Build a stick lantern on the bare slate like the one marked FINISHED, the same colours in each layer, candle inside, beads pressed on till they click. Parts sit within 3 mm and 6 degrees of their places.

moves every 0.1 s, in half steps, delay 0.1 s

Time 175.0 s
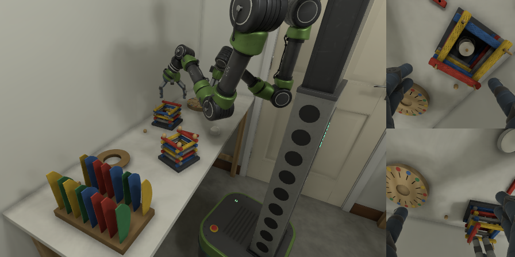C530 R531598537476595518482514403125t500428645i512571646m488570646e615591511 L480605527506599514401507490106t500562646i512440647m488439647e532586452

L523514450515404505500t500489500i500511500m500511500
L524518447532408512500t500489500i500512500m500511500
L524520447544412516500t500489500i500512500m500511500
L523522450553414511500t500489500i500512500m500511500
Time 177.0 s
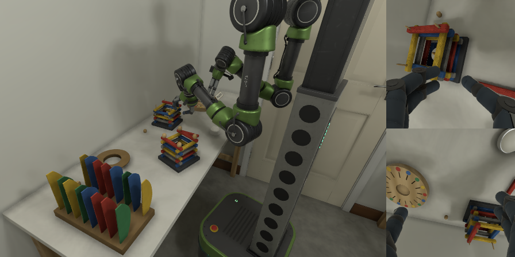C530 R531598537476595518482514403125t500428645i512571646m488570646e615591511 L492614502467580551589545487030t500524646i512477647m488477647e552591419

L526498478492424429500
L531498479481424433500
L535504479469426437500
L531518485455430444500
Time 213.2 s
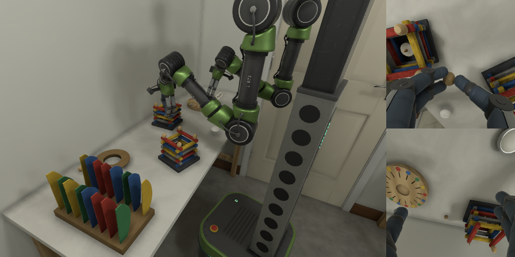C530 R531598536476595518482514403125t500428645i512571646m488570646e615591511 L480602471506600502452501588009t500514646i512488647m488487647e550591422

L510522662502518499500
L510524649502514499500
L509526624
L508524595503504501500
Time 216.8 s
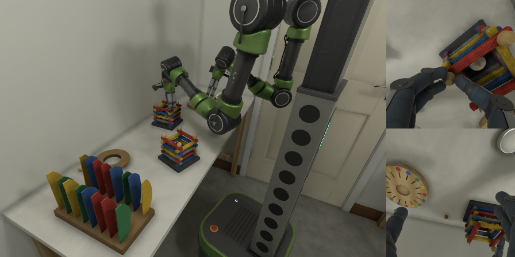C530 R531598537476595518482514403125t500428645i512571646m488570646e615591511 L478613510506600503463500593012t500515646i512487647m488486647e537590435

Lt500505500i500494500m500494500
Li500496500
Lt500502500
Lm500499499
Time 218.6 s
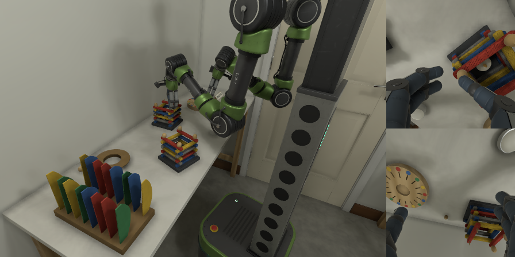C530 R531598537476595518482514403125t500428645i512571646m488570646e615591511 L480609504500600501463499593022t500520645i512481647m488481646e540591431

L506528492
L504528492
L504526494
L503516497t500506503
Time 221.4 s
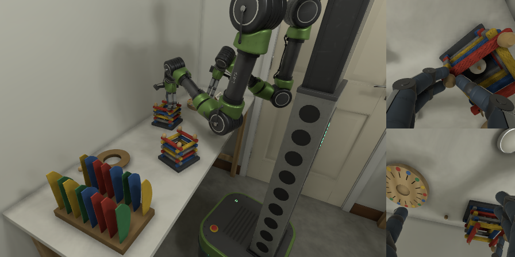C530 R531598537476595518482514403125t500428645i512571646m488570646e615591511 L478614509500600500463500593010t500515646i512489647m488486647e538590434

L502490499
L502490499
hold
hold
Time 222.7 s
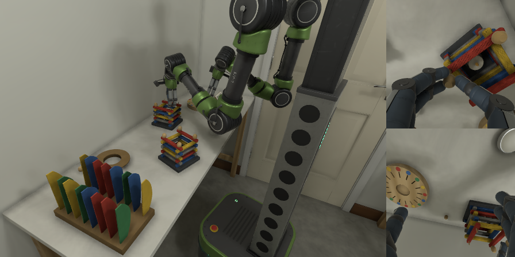C530 R531598537476595518482514403125t500428645i512571646m488570646e615591511 L479609509500600501463500593009t500514645i512489646m488487647e538590434

L520498495
hold
hold
hold
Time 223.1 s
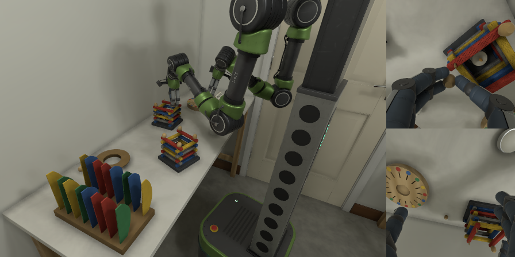C530 R531598537476595518482514403125t500428645i512571646m488570646e615591511 L482609509500600500463500593009t500514645i512489646m488487647e539590433

L492500501
L484500501
L480502503
L480504503
L486506503
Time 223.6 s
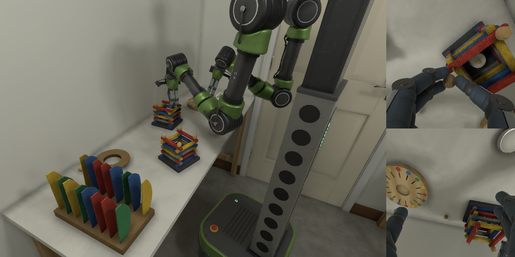C530 R531598537476595518482514403125t500428645i512571646m488570646e615591511 L480609509500600500463500593009t500514645i512489646m488487647e538590434

L494510500
L497512499
L501514497
L502516499
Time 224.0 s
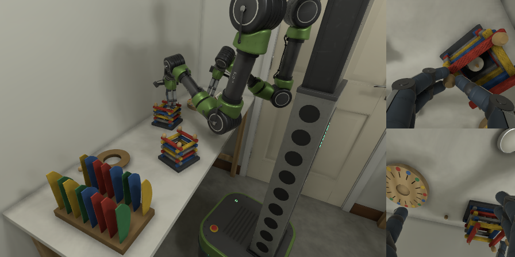C530 R531598537476595518482514403125t500428645i512571646m488570646e615591511 L478611510500600500463500593009t500514645i512489646m488487647e537590435

L502516499
L502512499
hold
hold
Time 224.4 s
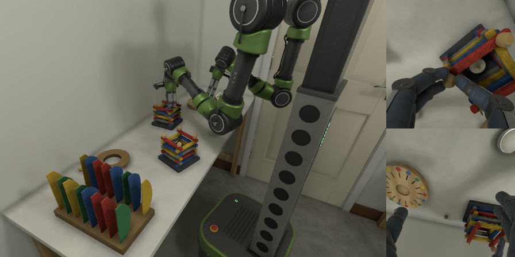C530 R531598537476595518482514403125t500428645i512571646m488570646e615591511 L478613510500600500463500593009t500514645i512489646m488487647e538590434

hold
Lt500498499i500501500
Lt500499500i500501500m500501500
Lt500501500i500499500m500499500
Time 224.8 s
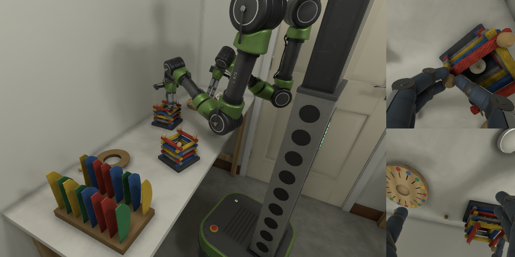C530 R531598537476595518482514403125t500428645i512571646m488570646e615591511 L478614510500600500463500593009t500514645i512490646m488487647e538590434

Lt500502500i500498500m500498500
Lt500504500i500496500m500496500
Lt500505500i500495500m500495500
Li500494500
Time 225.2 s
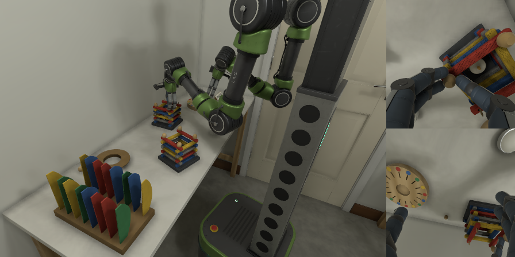C530 R531598537476595518482514403125t500428645i512571646m488570646e615591511 L478614510500600500463500593013t500516646i512488647m488485647e538590434

Li500495500
Lm500499499
hold
L502496499
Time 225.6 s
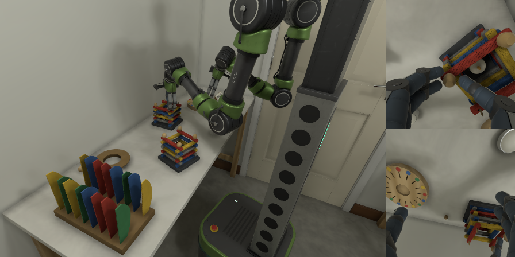C530 R531598537476595518482514403125t500428645i512571646m488570646e615591511 L478614510500600500463500593022t500520646i512482647m488481647e538590434

L502484499
L501470497
L504464492
L507468485
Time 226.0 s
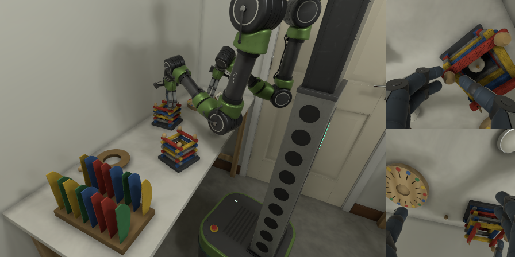C530 R531598537476595518482514403125t500428645i512571646m488570646e615591511 L478611509500600501463499593022t500520646i512481647m488481646e538590434

L512480475
L515492469
L512500475
L507506485
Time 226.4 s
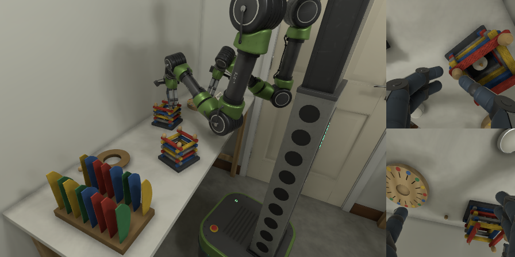C530 R531598537476595518482514403125t500428645i512571646m488570646e615591511 L479608505500600501463499593022t500520646i512481647m488481646e539591433

L506510492
L504514494
L504518494
L504524492
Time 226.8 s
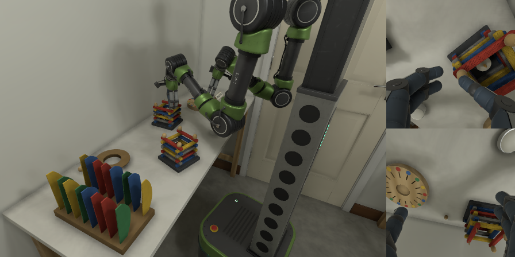C530 R531598537476595518482514403125t500428645i512571646m488570646e615591511 L480609505500600501463499593022t500520645i512481647m488481646e540591432

L504530492
L505534490
L505534490
L505530490
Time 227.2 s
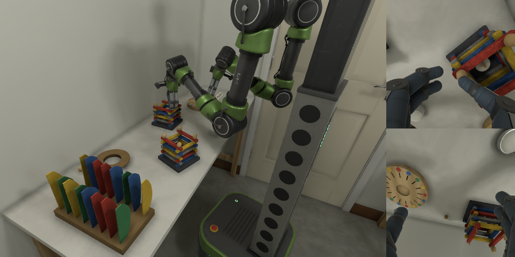C530 R531598537476595518482514403125t500428645i512571646m488570646e615591511 L480610505499600503463497593022t500520644i512481647m488481646e541591430

L504520494t500501502
L503508497
L502496499t500500503
L499486504
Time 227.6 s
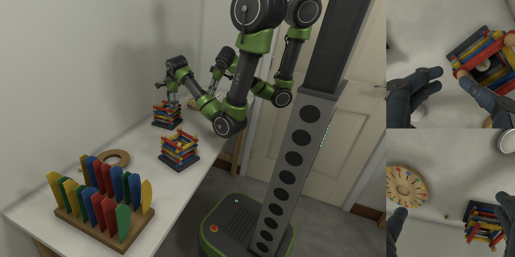C530 R531598537476595518482514403125t500428645i512571646m488570646e615591511 L480610504499600503463497593023t500521645i512481647m488481646e541591430

L493486522
L487492536
L489506536t500500499
L493522522
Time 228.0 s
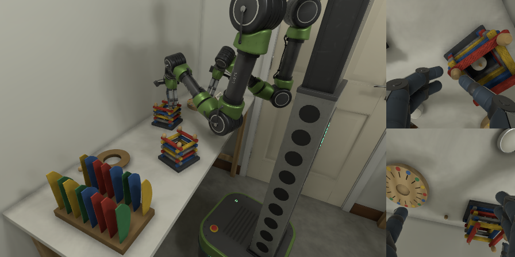C530 R531598537476595518482514403125t500428645i512571646m488570646e615592511 L478608508500600501463500593022t500520647i512481647m488481646e538590434

L499530509
L501530502
L502520499
hold
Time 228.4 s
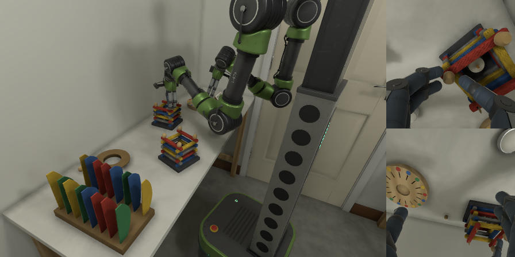C530 R531598537476595518482514403125t500428645i512571646m488570646e615591511 L478613510500600500463500593022t500520646i512481647m488481646e538590435

hold
Lt500495499i500504500m500504500
Lt500494499i500505500
Lt500494500i500505500m500504500
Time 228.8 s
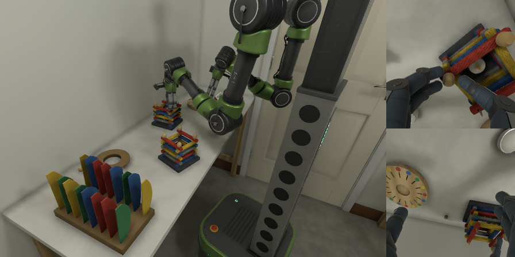C530 R531598537476595518482514403125t500428645i512571646m488570646e615591511 L478614510500600500463500593019t500518646i512483647m488482646e538590434

Lt500495500i500505500m500504500
Lt500496500i500505500m500504500
Lt500501500i500505500m500499500
Lt500499499i500501499m500500499
L502498499i500500499
L502494499m500501500
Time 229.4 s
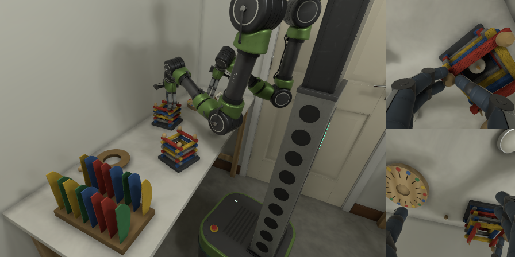C530 R531598537476595518482514403125t500428645i512571646m488570646e615591511 L478614510500600500463500593011t500514646i512488647m488485646e538590434

L502490499
L502488499
hold
hold
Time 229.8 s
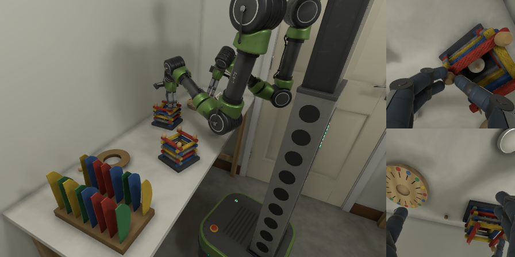C530 R531598537476595518482514403125t500428645i512571646m488570646e615591511 L478612510500600500463500593011t500514645i512487647m488485647e538590434

hold
Lt500499500
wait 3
Lt500502500i500498500m500499500
Lt500505500i500496500m500497500
Lt500506500i500495500
hold
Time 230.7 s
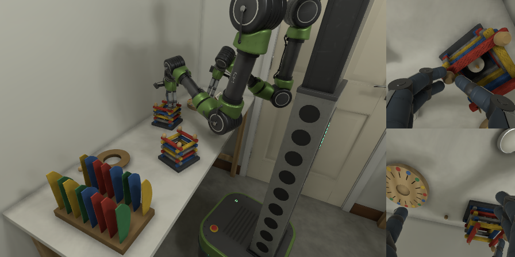C530 R531598537476595518482514403125t500428645i512571646m488570646e615591511 L478612510500600500463500593015t500516645i512485646m488484647e538590435

hold
L501490497m500499500
L499472496
L490464482500506500500t500501500i500498500m500498500
L475472460500518500500
